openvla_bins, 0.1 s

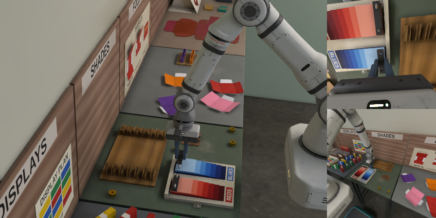R 60 161 1702, -5 86 51, -99 -12 11, 17. Base. Camera 1067, 5 -86 -51

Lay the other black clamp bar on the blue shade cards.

128 130 129 128 128 128 0 128 128 128
